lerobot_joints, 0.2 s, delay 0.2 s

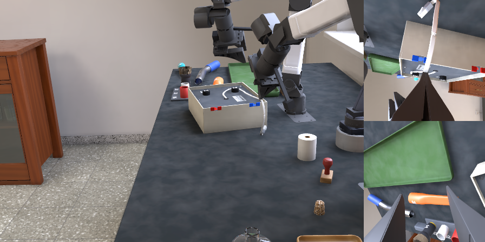R joints -25 -5 105 83 123 -7, 194 -471 173, -26 -47 -84, 22 82 -53, 60. L joints 67 12 102 21 80 -12, 225 -134 115, 11 -71 -70, 99 13 2, 0. Camera 537 1012 478, -7 -94 -34, -99 9 -5
{"right_j1.pos": -25.5, "right_j2.pos": -5.4, "right_j3.pos": 105.1, "right_j4.pos": 82.6, "right_j5.pos": 122.7, "right_j6.pos": -7.3, "right_grip.pos": 79, "left_j1.pos": 66.6, "left_j2.pos": 11.8, "left_j3.pos": 102.3, "left_j4.pos": 20.9, "left_j5.pos": 79.7, "left_j6.pos": -12.0, "left_grip.pos": 0}

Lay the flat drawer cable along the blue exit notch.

{"right_j1.pos": -25.5, "right_j2.pos": -5.4, "right_j3.pos": 105.1, "right_j4.pos": 82.6, "right_j5.pos": 122.7, "right_j6.pos": -7.3, "right_grip.pos": 79, "left_j1.pos": 66.0, "left_j2.pos": 10.6, "left_j3.pos": 107.1, "left_j4.pos": 18.5, "left_j5.pos": 78.9, "left_j6.pos": -12.4, "left_grip.pos": 0}
